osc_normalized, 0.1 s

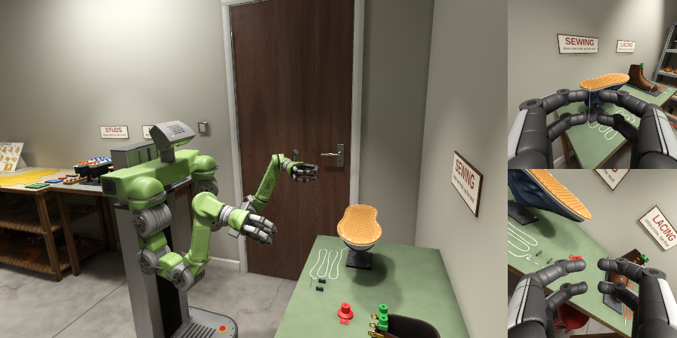R 585 -227 1011, 95 1 -33, 23 -72 65, 14, tips 18 -15 130, 18 15 130, -18 15 130, -18 -15 130. L 595 250 1074, 82 -56 -8, -56 -83 0, 13, tips 18 14 131, 18 -14 131, -18 -14 131, -18 14 131. Base. Camera 890 -1037 1444, -40 89 -24, 92 40 -5

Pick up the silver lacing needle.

[0.040, 0.046, -0.092, -0.127, 0.183, 0.070, 0.77, 0.000, 0.000, 0.000, 0.000, 0.000, 0.000, 0.000, 0.000, 0.000, 0.000, 0.000, 0.000, 0.076, 0.028, 0.006, -0.024, -0.020, -0.196, 0.81, 0.000, 0.000, 0.000, 0.000, 0.000, 0.000, 0.000, 0.000, 0.000, 0.000, 0.000, 0.000, 0.000, 0.000, 0.000]
